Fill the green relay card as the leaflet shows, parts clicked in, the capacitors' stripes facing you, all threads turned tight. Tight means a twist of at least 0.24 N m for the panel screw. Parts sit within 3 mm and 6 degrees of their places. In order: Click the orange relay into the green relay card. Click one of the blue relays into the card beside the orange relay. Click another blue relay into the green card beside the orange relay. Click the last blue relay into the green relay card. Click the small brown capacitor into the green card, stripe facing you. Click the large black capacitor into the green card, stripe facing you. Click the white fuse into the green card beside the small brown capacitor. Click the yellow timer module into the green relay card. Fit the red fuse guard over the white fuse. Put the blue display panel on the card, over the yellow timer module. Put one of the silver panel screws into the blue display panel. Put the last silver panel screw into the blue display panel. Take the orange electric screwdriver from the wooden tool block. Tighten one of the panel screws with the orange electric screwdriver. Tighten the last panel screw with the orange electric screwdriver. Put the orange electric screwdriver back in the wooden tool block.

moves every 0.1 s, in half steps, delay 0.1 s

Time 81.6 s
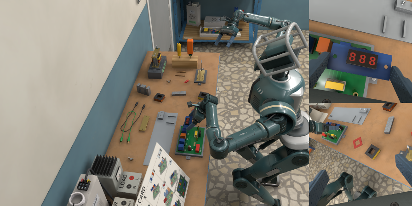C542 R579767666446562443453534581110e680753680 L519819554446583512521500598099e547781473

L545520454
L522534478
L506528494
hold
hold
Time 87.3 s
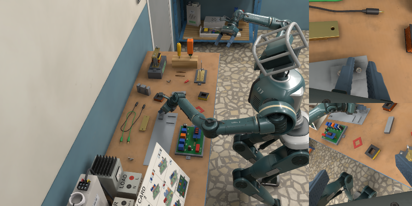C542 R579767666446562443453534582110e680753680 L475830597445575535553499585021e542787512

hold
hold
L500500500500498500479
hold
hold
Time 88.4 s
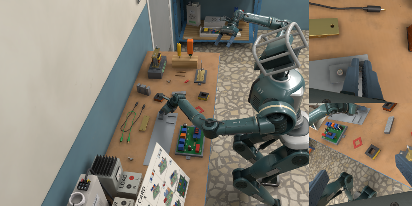C542 R579767666446562443453534582110e680753680 L475831597444575535552499585008e543788512

L530460476
L557470455
L575480441
L582488437e505492412
L583492436e510492416
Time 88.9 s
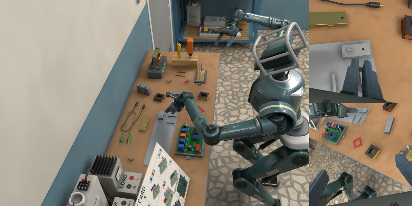C542 R579767666446562443453534581110e680753680 L488822587444575535552499585008e542785499

L582492437e514494423
L583490436e518496423
L583490436e521496428
L582492437e523496436
L583492436e526494437
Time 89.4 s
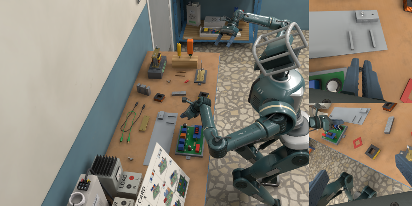C542 R579767666446562443453534581110e680753680 L510820570444575535552500585008e546783478

L580490438
L574494444
L552508461
L529522479
L513520490
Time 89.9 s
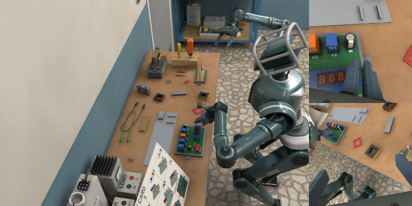C542 R579767666446562443453534582110e680753680 L528820556444575535552500585008e553783463

hold
hold
hold
L500506500
L500510500
L499510498
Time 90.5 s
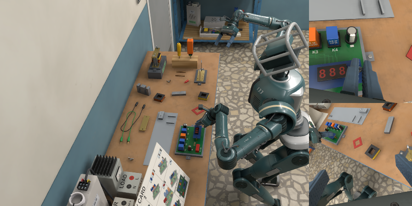C542 R579767666446562443453534582110e680753680 L529822556444575534552500585008e554784462

L499506498
L500506500
L500508500
L500508500
L500508500
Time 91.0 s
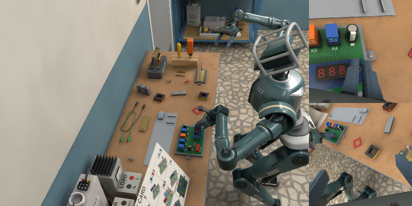C542 R579767666446562443453534582110e680753680 L529824556444575534552500585008e554785462

L500506500
hold
hold
L500502500498500501510
L500502500500500500505
hold
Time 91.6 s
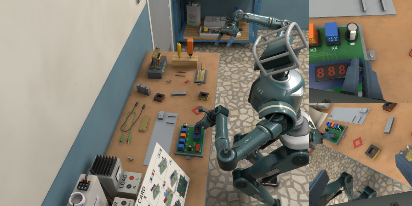C542 R579767666446562443453534582110e680753680 L529825556443575534552501585011e554786462

hold
L497490499
L496470500
L477464513e488474516
L450478533500496500503
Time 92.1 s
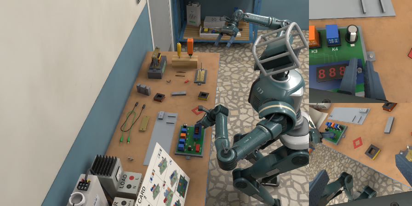C542 R579767666446562443453534582110e680753680 L528823556444575534552500585013e554785462

L427496546500494500504
L418504550500492500500
L414508551500492500506
L415510553500492500500
L417508552500492500507e478498566
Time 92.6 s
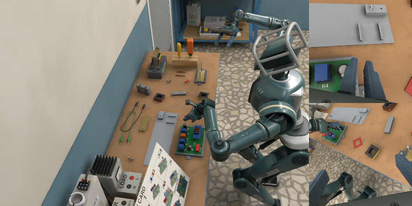C542 R579767666446562443453534582110e680753680 L510820567442576531548500588013e547784475

L414508551501492502500e480494569
L414508551501494502500
L414508551500494500500
L418506550500492500503
L422506549501492502500
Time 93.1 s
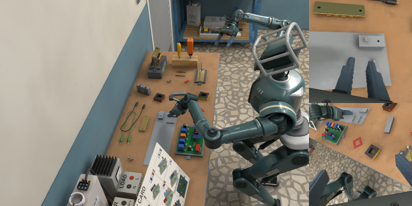C542 R579767666446562443453534582110e680753680 L487823581441576527541499591020e542783494

L437512539501494502500
L461524525
L483524510
L495514503
hold
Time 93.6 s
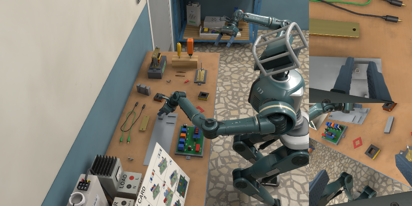C542 R579767666446562443453534582110e680753680 L473827589440576525537499593023e542785510

hold
hold
L499510498
L501520497
L501524497
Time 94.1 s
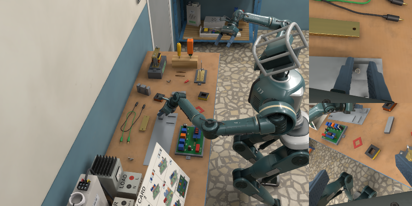C542 R579767666446562443453534582110e680753680 L473829589440576525537499593023e542786510

L500518500
L500510500
hold
hold
L500502500500500500477
hold
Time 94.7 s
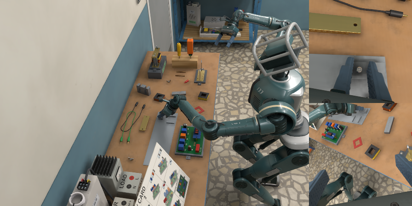C542 R579767666446562443453534582110e680753680 L473832589439576525537499593023e542788510

hold
hold
hold
hold
L500500500
L500480500
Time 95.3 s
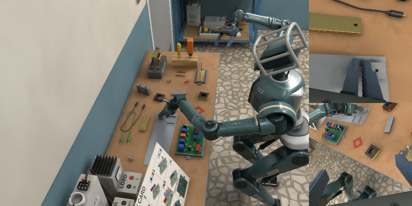C542 R579767666446562443453534582110e680753680 L473832589439575525537499593008e542788509

L504460495
L526456473
L547466450
L561476433
L567484427
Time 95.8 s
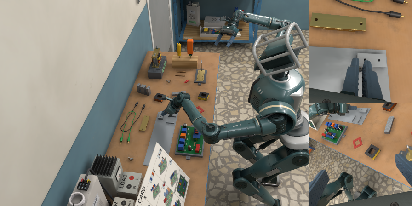C542 R579767666446562443453534582110e680753680 L480823582439575525538499593008e542785501

L568488426
L569488423e519486413
L568490426
L568488426
L568488426
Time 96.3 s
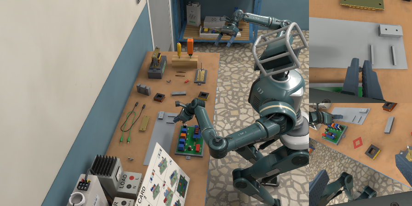C542 R579767666446562443453534581110e680753680 L499820562439575525538500593008e546782477

L568488426
L568488426
L568488426
L565494428
L558502437
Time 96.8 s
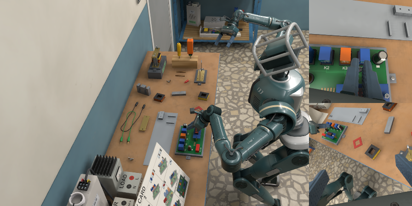C542 R579767666446562443453534581110e680753680 L517817542439575525538500593008e557781456

L539520459e538496462
L518532483
L506524494
hold
hold
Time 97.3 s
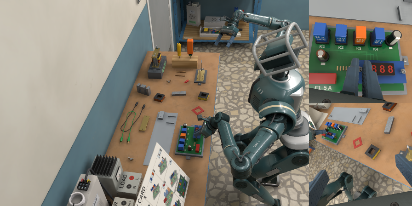C542 R579767666446562443453534582110e680753680 L524822535439575525538500593008e566781447

hold
L499504498
L500510500500498500500
L500510500
L500506500
L500506500
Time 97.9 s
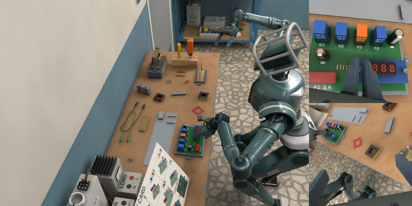C542 R579767666446562443453534582110e680753680 L524823535439575524537500593008e566782447

L500508500
L500508500
L500508500
L500506500
hold
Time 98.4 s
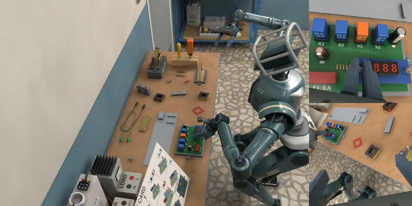C542 R579767666446562443453534582110e680753680 L524825535439575524537500593008e566783447

hold
L500500500500500500510
L500500500500500500505
hold
hold
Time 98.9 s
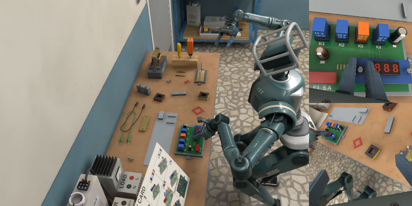C542 R579767666446562443453534582110e680753680 L524825535439575524537500593013e566783447

R491502512503504501497 L502488499
R476506530504510500500 L500468496
R461510552509518499494 L497458474500502500509
R445516573514524501500 L496462440
R438516584515528503494 L498472411499504498513
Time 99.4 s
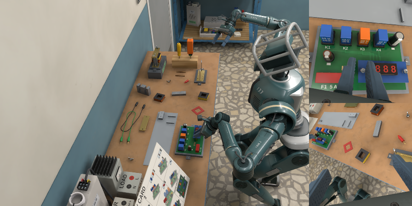C542 R573769674441565452461530587101e677753681 L524819531439575525538500593022e568780445

R432516590517530502500 L496476401
R429516594516532500494 L495478399500504500509
R429518594516532500500 L496480396500504500500
R435516588517530502494 L497482403497504499509
R438514581517528502500 L497484410497504499500
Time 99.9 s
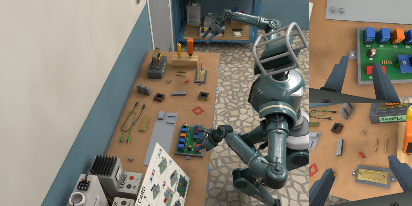C542 R555774698431569479486516598085e664754687 L523813504441576527541500591044e596774429

R440514580514528501495 L496482412500504500508
R438512581514528501500 L497482410500504500500e571498491
R441512578515526503500 L498484411499504498504
R454520556513520502500 L496488429
R473522534508514502500 L498492453
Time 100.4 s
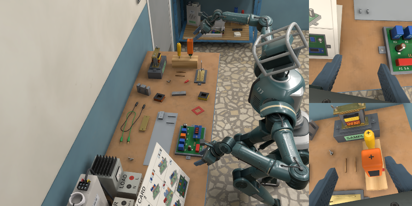C542 R540778720429570506511502599078e649747688 L523808481442576529544500590060e617772426

R488514516 L500494477
R496504505501502502497
R498500501500500500500
hold
hold
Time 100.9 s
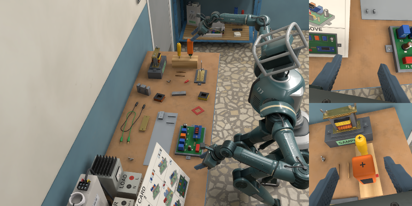C542 R537781723429569511515500599075e646745688 L523807477442577529544500590060e620772426

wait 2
R503498501
R507498505
R514498513500502500500
R522498518500506500500
R528498521498506501500
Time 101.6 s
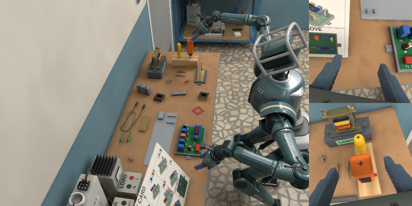C542 R539780724429569511515500599075e647746688 L523807477442577529544500590060e620772426

R532500523498506501500e525526507
R534502527498506501500e525530507
R536504526498506501500e525532507
R536506523498508501500e525534507
R533510521497508499500e520538507
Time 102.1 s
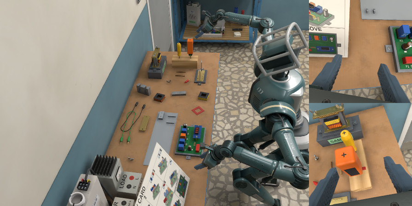C542 R547780730429569514521501598075e653752689 L523807477442577529544500590060e620772426

R527514515497504499500e516542507
R520518511496504500500e508538507
R513518506496502500500e501538506
R504516500e495542507
R496512493497500499500e489544509
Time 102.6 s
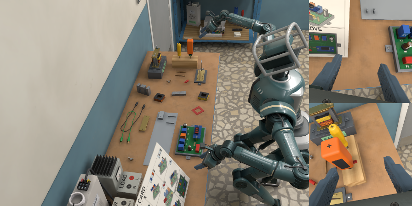C542 R553784734429569515525505597075e657763691 L523807477442577529544500590060e620772426

R489508488e484538509
R482506485499498498500e478534506
R477500483499496498500e471534505
R474494483502496499500
R473490481504496500500
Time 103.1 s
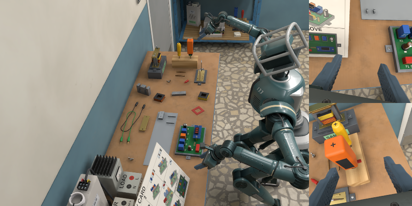C542 R550786730430570513523506597075e652773693 L523807477442577529544500590060e620772426

R474486478504496500500e472514504
R475484480504496500500
R478482482504496500500
R482486485
R486486487503498501500e492486502 Le501500502
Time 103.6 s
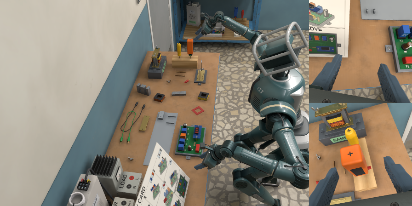C542 R543782725430570513520502598075e644778693 L523807477442577529544500590060e620771426

R489490493e499484503
R495492496e498492501
hold
hold
hold
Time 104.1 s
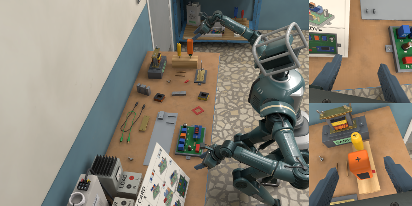C542 R540779723429569513519501598075e642777693 L523807477442577529544500590060e620772426

R500500500502500499500
R498504501
R491520501
R484540500
R477556500501498497500
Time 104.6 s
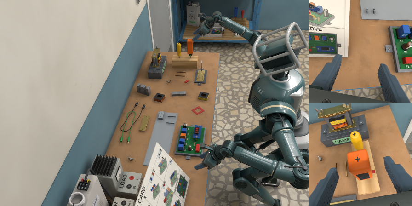C542 R539782723430570514519500598075e642777693 L523807477442577529544500590060e620772426

R475562501
R469562502
R466556506
R468546505
R474534503
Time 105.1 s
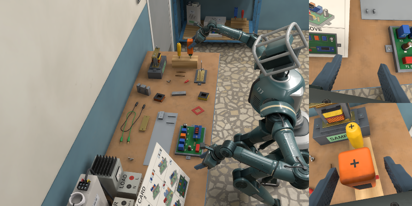C542 R531798723430571513518499598075e638781693 L523807477442577529544500590060e620772426

R486516503
hold
hold
R500498500500500500460
R500498500500500500460
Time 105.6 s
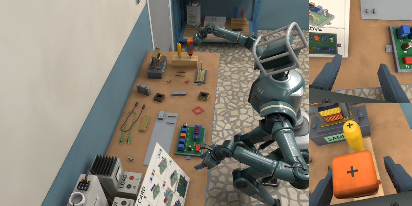C542 R529801724430571513518499598075e635783692 L523807477442577529544500590060e620772426

R500500500500500500460
R500500500500500500460
R500500500500500500460
R500500500500500500460
R500500500500500500490
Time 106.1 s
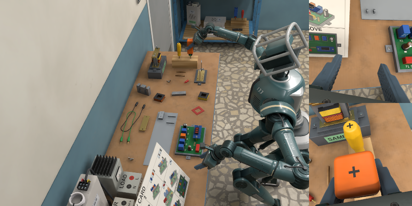C542 R529801724430571513518499598042e635783692 L523807477442577529544500590060e620772426

R500500500500500500490
R500496500500500500490
R500476500
R502450499
R502420499
R502402499
R502394492500498500500
